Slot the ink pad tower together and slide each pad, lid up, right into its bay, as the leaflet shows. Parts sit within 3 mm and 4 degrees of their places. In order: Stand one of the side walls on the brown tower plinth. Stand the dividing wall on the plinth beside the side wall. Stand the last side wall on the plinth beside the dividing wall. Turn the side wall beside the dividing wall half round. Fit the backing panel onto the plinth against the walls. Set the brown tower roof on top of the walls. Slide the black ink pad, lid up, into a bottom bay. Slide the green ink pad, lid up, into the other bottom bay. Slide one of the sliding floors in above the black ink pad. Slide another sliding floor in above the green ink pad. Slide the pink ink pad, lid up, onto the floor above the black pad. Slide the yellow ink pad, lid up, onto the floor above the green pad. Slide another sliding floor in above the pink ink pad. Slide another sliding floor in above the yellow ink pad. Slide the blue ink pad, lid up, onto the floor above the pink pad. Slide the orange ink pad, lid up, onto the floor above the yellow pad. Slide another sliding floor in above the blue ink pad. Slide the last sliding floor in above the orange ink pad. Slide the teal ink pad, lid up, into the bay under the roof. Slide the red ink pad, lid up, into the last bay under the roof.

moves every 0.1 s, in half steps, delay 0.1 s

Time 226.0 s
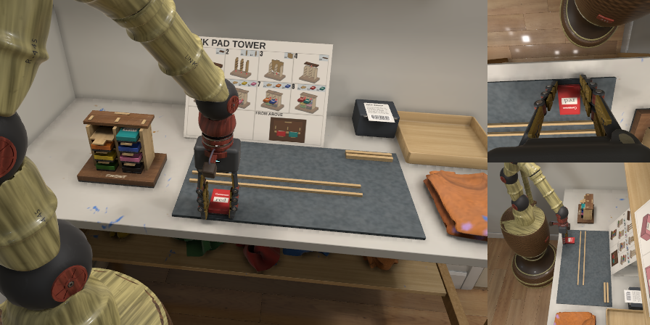C535 R487659427500600499400500510049e444514368

hold
hold
R500486497
R498472499
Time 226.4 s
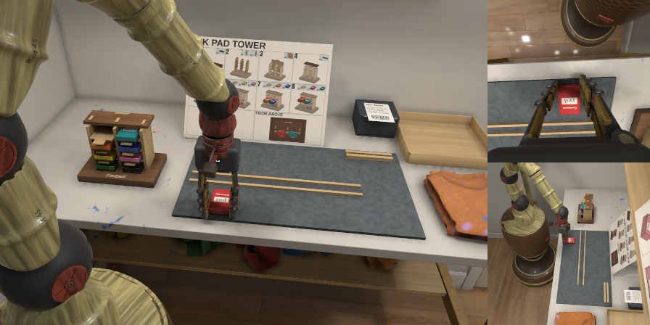C535 R487658427500600499400500510048e444514367

R493458499
R484454500
R462458504
R437466508
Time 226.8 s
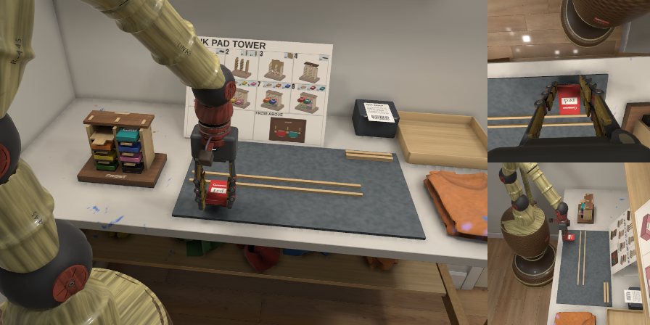C535 R484651427500600500400500510048e440512363

R414470513
R402468515
R398468516
R397468514
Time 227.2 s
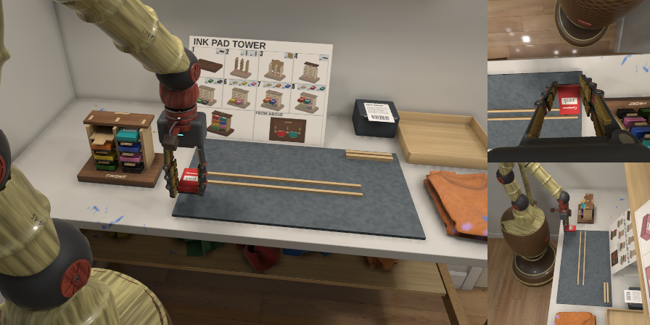C535 R466645430501600499400501510048e433510356

R397468514
R397466514
R397468514
R397468514
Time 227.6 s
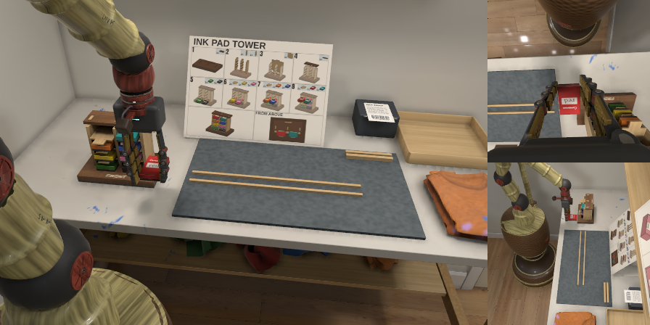C535 R442638433502600499400502510048e429509348

R396468515
R399468515
R409470513
R420474515
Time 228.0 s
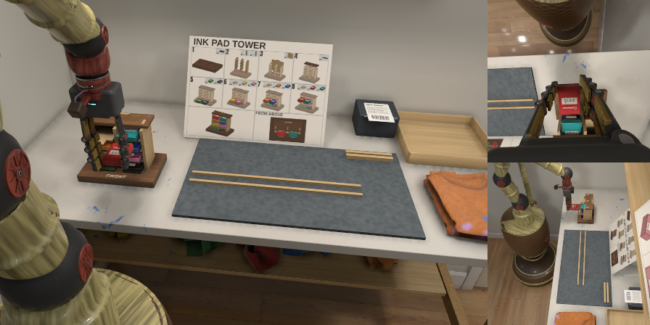C535 R422632437501600499400502510048e429509347

R436484524
R451494537
R468502539
R482502529
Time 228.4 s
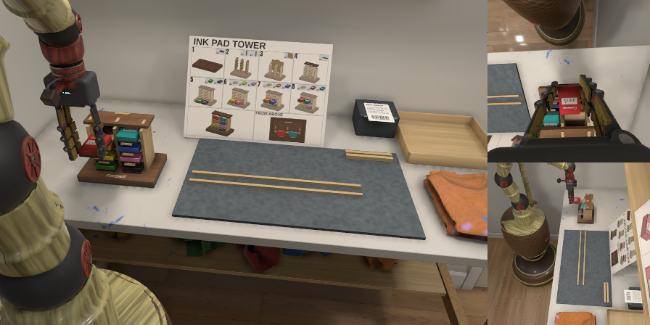C535 R412630442501600499400501510048e429509352

R491500516
R496498507
hold
hold
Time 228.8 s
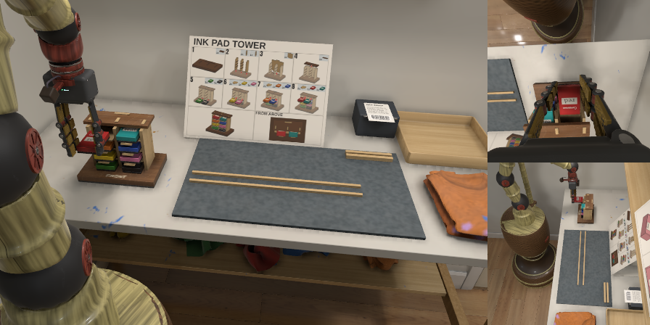C535 R410631446500600499400500510048e428509357

hold
R502500510
R503502524
R507502541
R508500552
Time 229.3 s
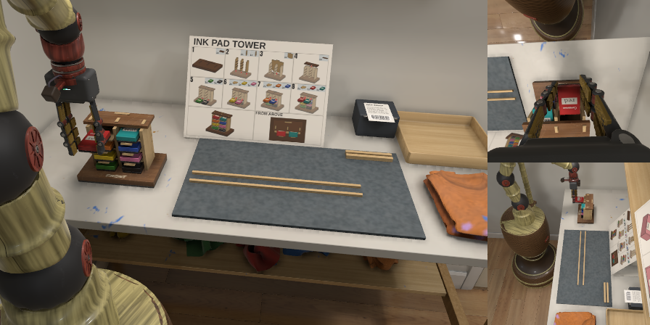C535 R410632448500600499400500510048e427509360

R506498548
R504498538
R504496522
R504498511503500500510
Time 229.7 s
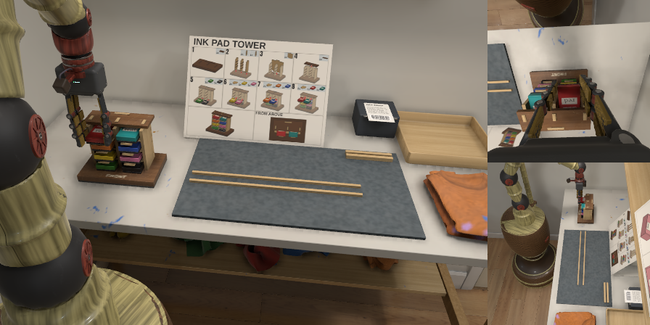C535 R411632459500600498400500510048e426511369

R502498504503500500506
R500498500500500500500
hold
hold
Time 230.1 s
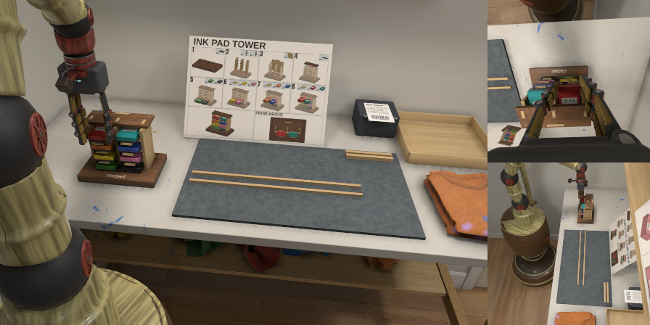C535 R411633460500600499400500510048e426511371

hold
hold
hold
R500496484
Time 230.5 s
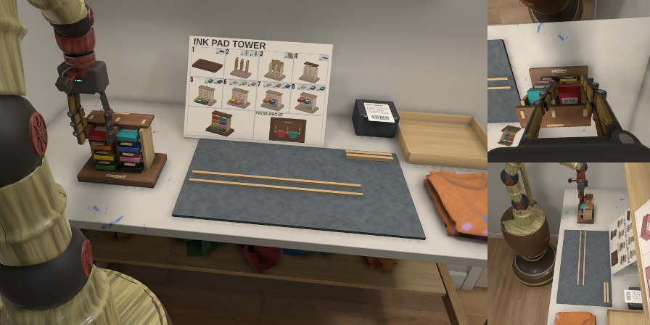C535 R411633461500600499400500510054e426511371

R498496472
R499498459
R504498456
R523504465
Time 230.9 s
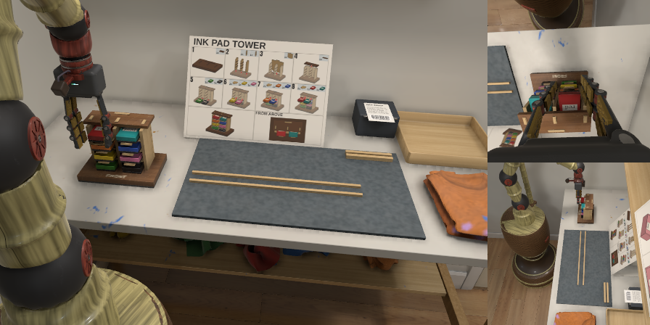C535 R411633454500600499400500510054e427510365

R540508479500500500500
R539510492
R527506500
R513500506
